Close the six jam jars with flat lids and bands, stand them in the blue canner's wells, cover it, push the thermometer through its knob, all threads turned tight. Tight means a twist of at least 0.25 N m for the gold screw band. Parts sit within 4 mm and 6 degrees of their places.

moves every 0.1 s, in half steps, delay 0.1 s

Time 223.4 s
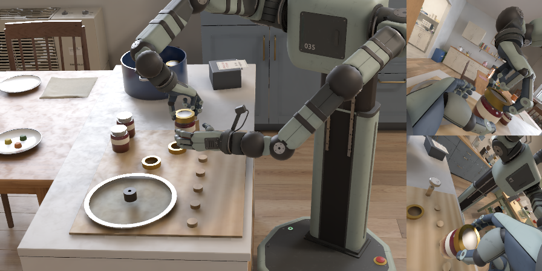C530 R476692621499600500578501562050t513509604i520571605m505571605r492536546e488623659 L479701616456513589590500544070t513502604i518419605m503419605r489418602e578659594

R506498501500452500500e527502471 L492502529500500500500
R505496504500476500500 L498500516
hold
hold
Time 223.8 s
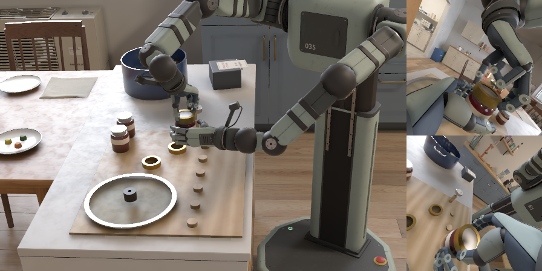C530 R476692621499600500555501583050t513509604i520571605m505571605r492536546e492622655 L477701621456513589590500544070t513502604i518419605m503419605r489418602e576660596

hold
hold
hold
L503496501
R505498504
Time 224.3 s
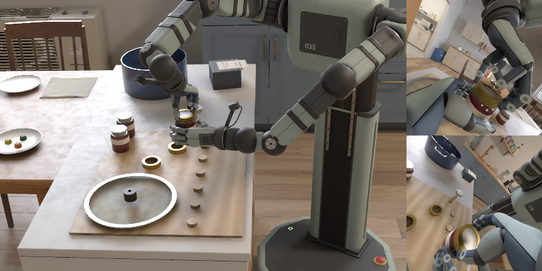C530 R476692621499600500556501583050t513509604i520571605m505571605r492536546e492622655 L477701621456513589590500544070t513502604i518419605m503419605r489418602e576660596

hold
hold
hold
Lt500495500i500503500m500504500r500504500
Lt500494500i500505500m500505500r500505500
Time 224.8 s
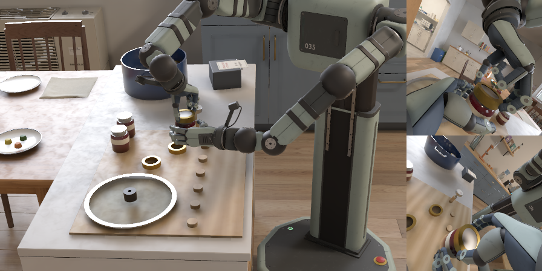C530 R476692621499600500556501583050t513509604i520571605m505571605r492536546e492622655 L477701621456513589590500544069t513501604i518420605m503420605r489419602e576660596

Lt500494500i500505500m500505500r500505500
Lt500494500i500505500m500505500r500505500
Lt500494500i500505500m500505500r500505500
Lt500494500i500505500m500505500r500505500
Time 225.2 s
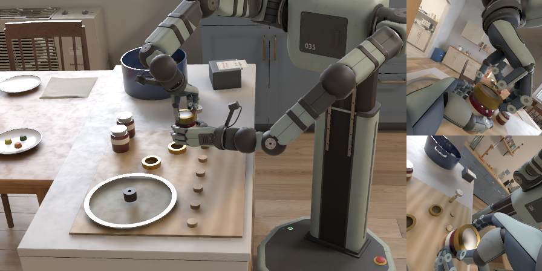C530 R476692621499600500556501583050t513509604i520571605m505571605r492536546e492622655 L477701621456513589590500544056t513495604i518426605m503426605r489426602e576660596

Lt500500501i500505500m500505500r500505500
Lt500491500m500502500r500505500
Lt501475497i500512499m500505499r500503500
Lt503460490i500519497m500509498r500504500
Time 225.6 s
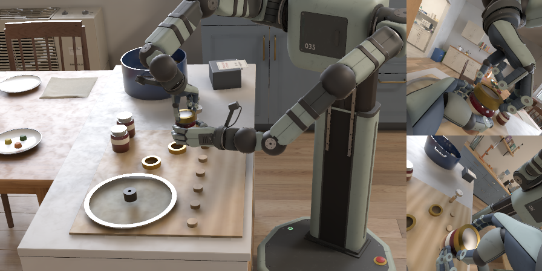C530 R476692621499600500556501583050t513509604i521571605m505571605r492536546e492622655 L477701621456513589590500544053t513494605i518428605m503428605r489429602e576660596

R504496502500512500500 L505498504500498500500t503458488i500522497m500511498r501505500
R507496503500532500500 L507498503500496500500t504458487i499523496m500513498
R507496503500558500500 L506498501498490501500i499524496
R504496502500584500500 L504498502498484501500
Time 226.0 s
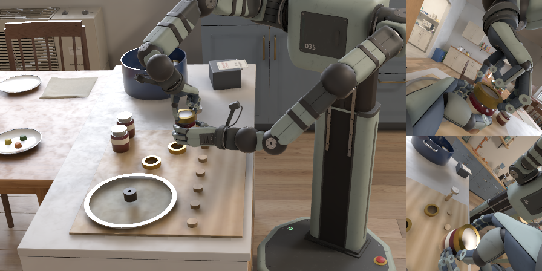C530 R477692621499600500573500569050t513508604i521571605m506571605r492536546e489621659 L477701621454513588588500547051t513492605i517429605m503428605r490429602e577658595

R504498502498600501500 L504498502500482500500r500506499
R505496504498604501500 L505498504500480500500
R505496504500604500500 L507496503500480500500
R504496502500604500500 L506496501500480500500
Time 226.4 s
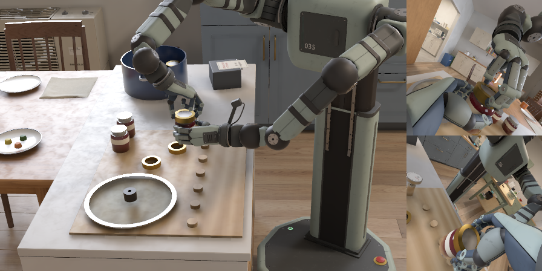C530 R476692622499600501600501502050t513508604i521571605m506570605r492536546e486613669 L477702621442514580581500558051t513492605i517429605m503429605r489429602e577654594

R504496502498604501500t505541487m500480495 L506498501500480500500
R505496504497604499500 L506498501500480500500
R505496504497604499500e515446550 L506498501500480500500
R505496504500604500500 L504498502500482500500
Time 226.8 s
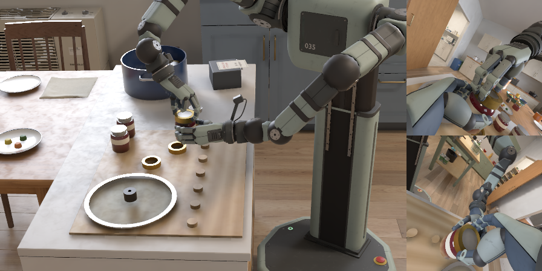C530 R476692622500600501574500433050t513508604i521571605m506571605r492536546e489601678 L477701621431514571572501569051t513492605i517429605m503429605r489429602e577652593

R505496504500604500500 L504498502500482500500
R507496503500606500500 L506498501500480500500
R507496503500606500500 L504498500500480500500
R507496503500604500500 L504498500500480500500
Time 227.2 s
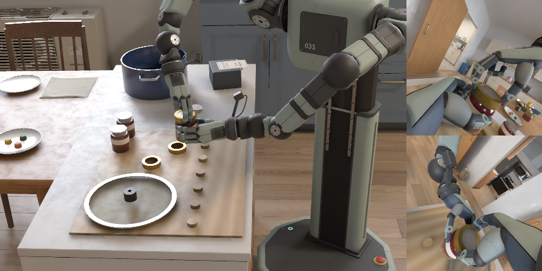C530 R476692622501600501508501400050t513508604i521571605m506571605r492536546e497591684 L477701622422514562562501578051t513492605i517429605m503429605r489429602e577652594

R507496503500604500500 L504498500500480500500t502459487i500523496m501512498r500506500
R507496503500604500500 L504500500500480500500
R507496503500604500500 L503500501500480500500
R508496502500604500500 L503500501500480500500
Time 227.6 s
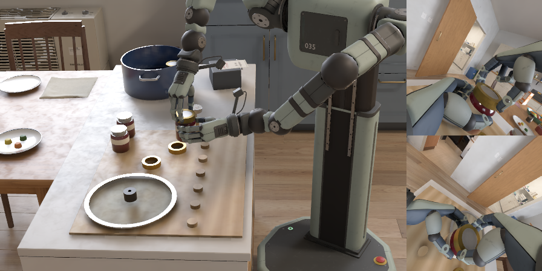C530 R477692622502600500438501422050t513509604i521571605m506571605r492536546e512585675 L477701622415514550551500586051t514493605i518430605m504429605r489430602e576652595

R508498502500604500500 L503500501500480500500
R507496500500606500500 L503500501500480500500
R506496501500606500500e548530438 L501500502500480500500
R506498501502606499500e513536451 L500500504500480500500
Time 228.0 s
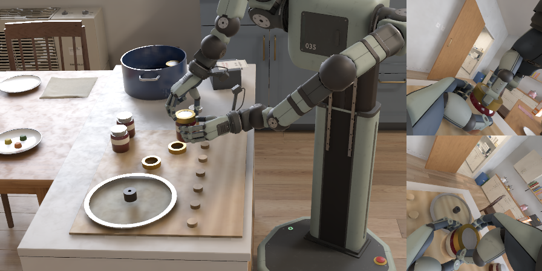C530 R477692622501600499401500485050t514509604i521571605m506571605r492536546e528588660 L478701621409514538538500592051t513493605i518430605m504430605r489430602e575654596

R506498501502598499500 L500500504500482500500
R506496501500578500500 L500502504500486500500
R506496501500556500500 L499500503500490500500
R507496503500540500500 L499500503500492500500
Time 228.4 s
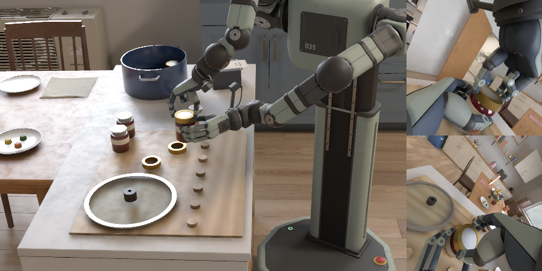C530 R477693622500600499409500541050t512509604i521571605m506571605r492536546e528594653 L478701622405514529529500596051t513493604i518430605m504429605r489430602e574656598

R507494503500528500500 L501500502500494500500
R507496503501518497500t509540487m498478494 L500500500500496500500
R506496501501514497500 L500500500500496500500
R506496501502510499500
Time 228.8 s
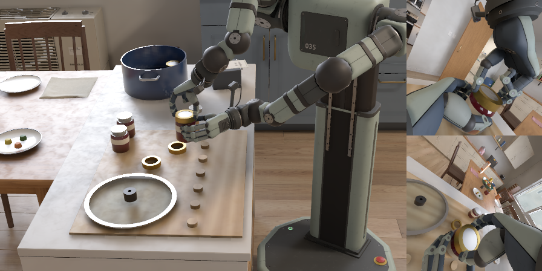C530 R477693622500600499416501554049t509510604i522571605m507572606r492536546e527596652 L478701622405514527527500596051t512493604i518430605m504429605r489429602e574656598

R507496503500508500500t512539487i496478496
hold
Rt513540487
hold
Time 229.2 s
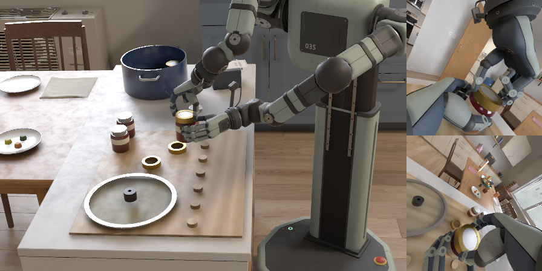C530 R477693622499600499417500555049t509510604i522571605m507572606r492536546e527597651 L478701622405514527527500596051t512493604i518430605m504429605r489429603e574656598

Rt514540487i495478496
R506494501501498497500 Lt501478497i499511499m500506499r500503500
R506494501501492497500 Lt500501500i500501500m500501500r500501500
R506494501500490500500 Li500499500m500499500r500499500
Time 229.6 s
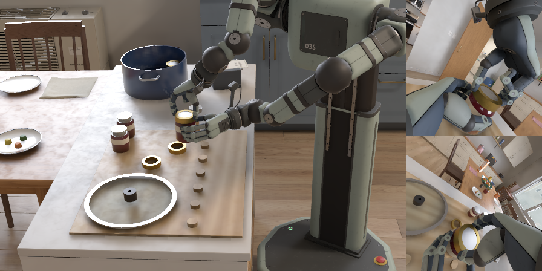C530 R477693622500600499415501552050t514509604i519572605m506571605r492536546e527596652 L478701622405514527527500596053t512494604i518429605m504429606r489429603e574656598

L499500503
R503496501t502540487i499478497m499482496 Lt500499500i500499500m500499500r500498500
Lt500501500m500499500
Rt496540487 Lt500504500i500496500m500495500r500495500
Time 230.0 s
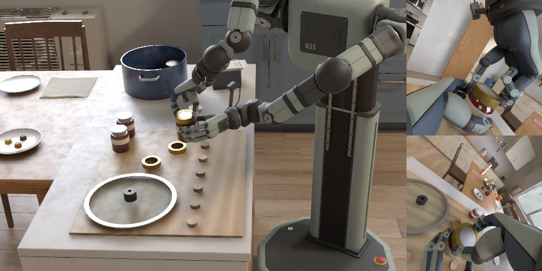C530 R477692622500600499414500550048t524509604i517572605m504568605r492536546e527596652 L477701622404514526526500597056t512496604i518427605m504427606r489427603e574657599

Lt500508500i500492500m500491500r500492500
Rt494540488i501478497 L513496499500502500500t501508500i499487499m500489499r500490500
L530494495500510500500t501504500i499493500m499493500
Rt494540488m502482495 L553486482500518500500i499498500m499498500r500497499
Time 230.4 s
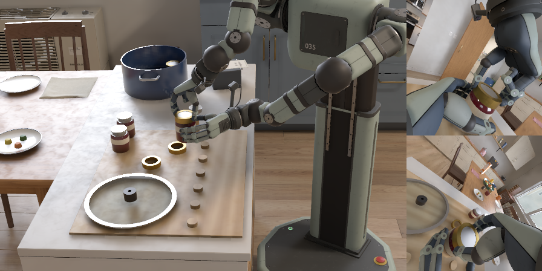C530 R477692622500600499414500551049t520509604i518572605m503569606r492536546e527596652 L480701621405514528529500596075t512504604i518415605m504416605r489417603e574654597

L576476470500526500500t500499500i500503500m500501500r500501499
R499496510 L588464455501532502500i500504500m500503500
R494496528500502500500 L587454444501538502500i500502500r500502500
R481496560500506500500 L581446438498540501500
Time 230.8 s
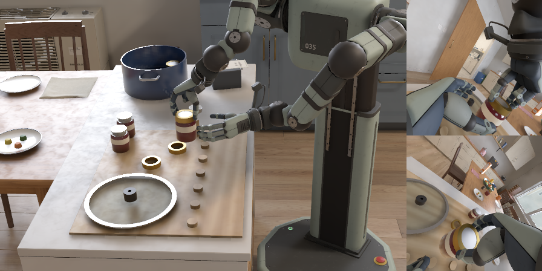C530 R477692624500600499414500551050t514509605i519571605m506570606r492536546e526595653 L496695613413514548549500587071t513503604i518419605m503418605r489418602e583639588

R468496594500508500500t500540487 L572444439498540501500
R458496620500510500500 L558450450500534500500
R456496631500510500500 L540464467500526500500
R455496634500510500500 L522480483500514500500e517482496
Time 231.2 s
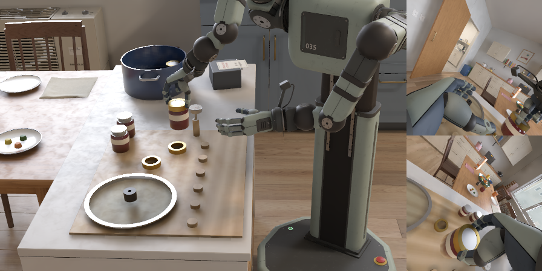C530 R469692646500600499417501556050t511509604i520571605m506571606r492536546e519589664 L509685603427514567568500573071t513503604i518419605m503419606r489419602e595627582

R454496635500512500500 L509492492500506500500
R452496636500512500500t505540488
R454496635501510502500
R455494634501510502500
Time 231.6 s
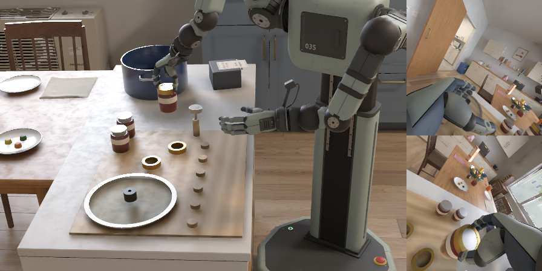C530 R458692675500600499422501563049t510509604i520571605m506571606r492536546e509585678 L510684602429514569570500572071t513503604i518419605m503419606r489419602e596626583

R457494633500512500500t506540487m499479494
R455494634500512500500
R456496635503510501500e467502567
R455496634503510501500e478504533
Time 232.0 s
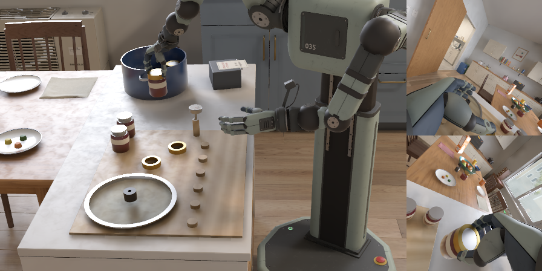C530 R449692702500600499427501569050t512509604i520571605m505571606r492536546e502584695 L509684602429514569570500572071t513503604i518419605m503419606r489419602e596626583

R457494633501512502500e484510501
R456492631501512502500e478520488
R456488631501510502500e467526500
R455490634501510502500e460528533
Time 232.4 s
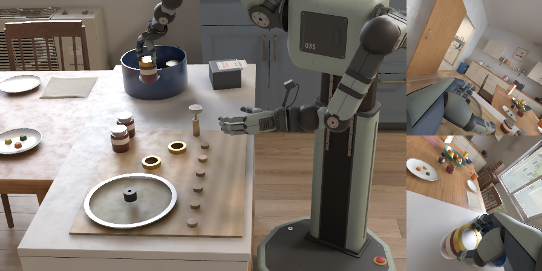C530 R439691730500600499433501574050t512509604i519571605m505571606r492536546e497587696 L509684601429514569570500572071t513503604i518419605m503419606r489419602e596626583

R456494635501512502500t506540487e453534542
R457494637501512502500e453540549
R457492633501510502500e459542562
R460494623501510502500
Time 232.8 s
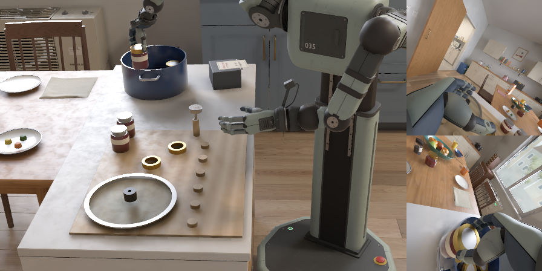C530 R429691758500600499439501579050t515509605i519571605m505570606r492536546e488595708 L509684602429514569570500572071t513503604i518419605m503419606r489419602e596626583

R466500613501510502500e464550559
R474504588e466550539
R484508553500504500500t502540488i499479497
R494504523
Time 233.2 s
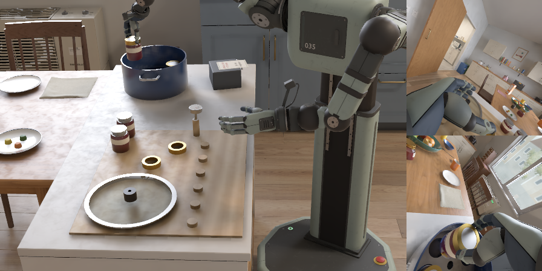C530 R423693777500600499443501582050t515509605i519571605m505570606r492536546e482604717 L509684602429514569570500572071t513503604i518419605m503419606r489419602e596626582

hold
hold
R504496500501500502500
Rt501540488
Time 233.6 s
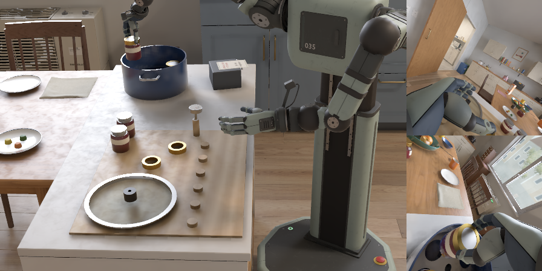C530 R422693777500600499444501583050t515509605i520571605m505570606r492536546e481605718 L510684601429514569570500572071t513503604i518419605m503419606r489419602e596626582

hold
hold
hold
hold
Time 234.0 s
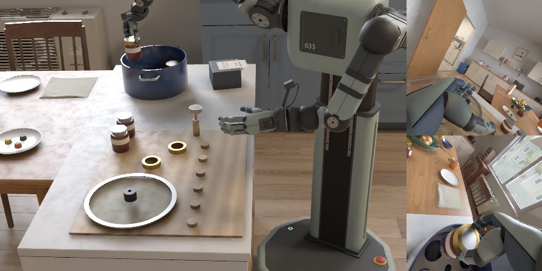C530 R422693778500600499444501583050t513509605i520571605m505570606r492536546e481605718 L509684602429514569570500572071t513503604i518419605m503419606r489419602e596626582

R502494499
R502494499
R502494499
hold
hold
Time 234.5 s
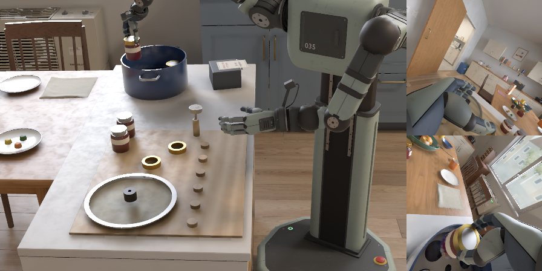C530 R422693777500600499444501583050t513509605i520571605m505570606r492536546e481604718 L509684602429514569570500572071t513503604i518419605m503419606r489419602e596626582

hold
R504510500501500502500
R506528501
R506552501502500503500
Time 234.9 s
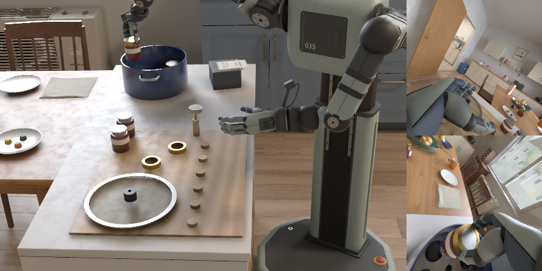C530 R422696777499600500444500583050t513509605i520571605m505570606r492536546e481606718 L510684602429514569570500572071t513503604i518419605m503419606r489419602e596626582

R504566502
R503576501
R503576501
R504570500
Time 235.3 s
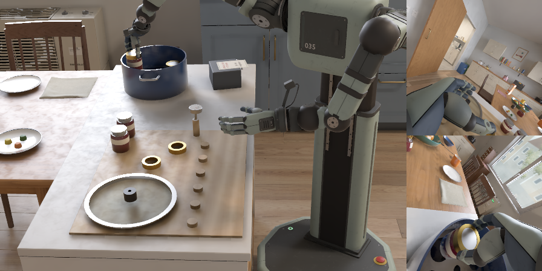C530 R422711777498600500444499583050t513509605i520571605m505570606r492536546e476615721 L509684602429514569570500572071t513503604i518419605m503419606r489419602e596626582

R506562501
R503548501
R504540500
R503526501
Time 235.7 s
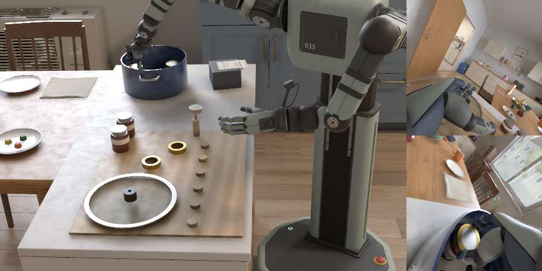C530 R422723777498600500444499583050t513509605i520571605m505570606r492536546e474623725 L509684602429514569570500572071t513503604i518419605m503419606r489419602e596626582

R503518501
hold
hold
R504496500
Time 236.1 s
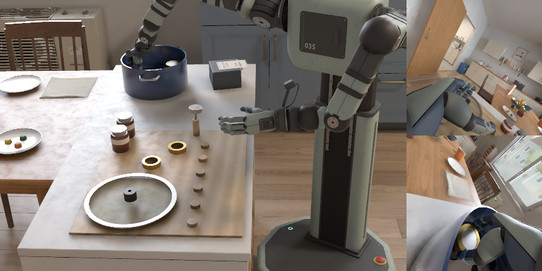C530 R422726778498600500444499583050t513509605i520571605m505570606r492536546e474625726 L509684602429514569570500572071t513503604i518419605m503419606r489419602e596626582

hold
hold
hold
Rt503531492i499484498m499485496
Rt501511499i500495500m500495499
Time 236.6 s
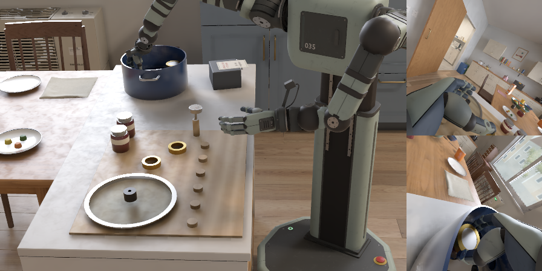C530 R422726777498600500444499583050t513509605i520571605m505570606r492536546e474625726 L509684602429514569570500572071t513503604i518419605m503419606r489419602e596626582

Rt500499500i500501500m501500500
Rm500501500
Ri500501500
Rt500501500i500501500m500501500
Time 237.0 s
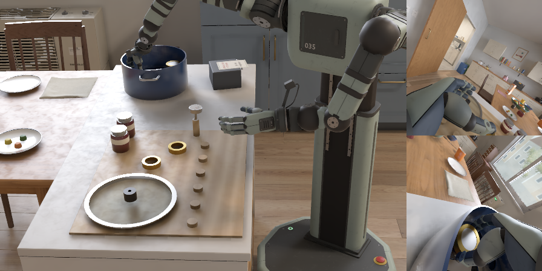C530 R422726777498600500444499583054t513505604i520573605m505572606r492536546e474625726 L509684602429514569570500572071t513503604i518419605m503419606r489419602e596626582

R503496501t500499500i500503500m500503500
R503494501t500495500i500506500m500507500r500499503
R503482501t500491499i500509500m500509500r500498505
R503468501t500491500i500510500m500509500r500498507
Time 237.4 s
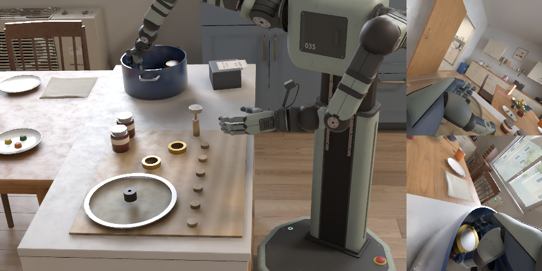C530 R422725777498600500444498583065t513501604i520579606m505578606r492535549e474624725 L509684602429514569570500572071t513503604i518419605m503419606r489419602e596626582

R504442495500498500500t500495500i500506500m500505500
R507426486500496500500t500499501i500501500m500501500r500500504
R511428457500486500500t500502500i500498500m500499499
R517444427500476500500i500497500m500498500
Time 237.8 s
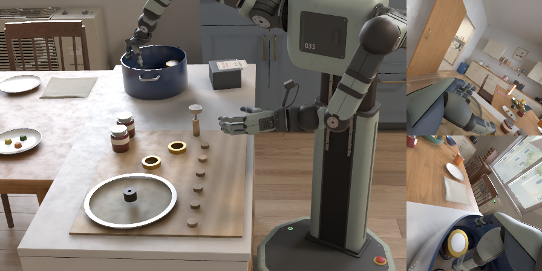C530 R423712773498600500440498580074t512497605i520584606m505582606r492534555e476614719 L509684602429514569570500572071t513503604i518419605m503419606r489419602e596626582

R523468395500466500500
R526488374500458500500i500498500m500499500
R526504364499456498500
R527512361499456498500
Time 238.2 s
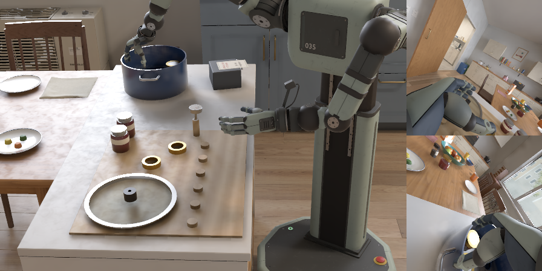C530 R428708748498600500420498560070t513498604i520581606m505581605r492534555e481604707 L509684602429514569570500572071t513503604i518419605m503419606r489419602e596626582

R528516366499456498500
R528518366500454500500
R526520364500454500500
R528520363500456500500
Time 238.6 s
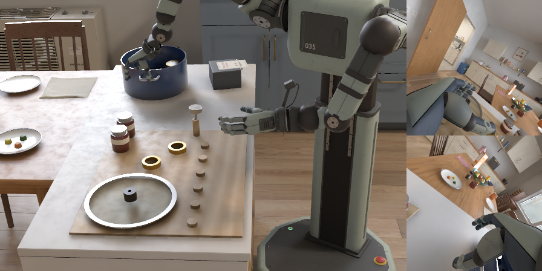C530 R433712719498600500405498530070t513498604i520581606m505581605r492534555e483602696 L509684602429514569570500572071t513503604i518419605m503419606r489419602e596626583

R528518363499456498500
R526518364499456498500
R526518364500454500500
R526520364500454500500
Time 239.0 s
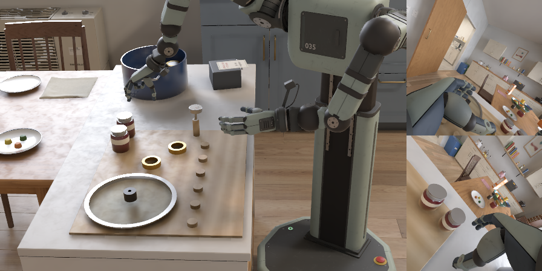C530 R438717691499600500400499498070t513498604i520581606m505581605r492534555e485603684 L509684602429514569570500572071t513503604i518419605m503419606r489419602e596626583

R528524363500456500500
R526528367500456500500
R527534368500456500500
R526542374499458498500
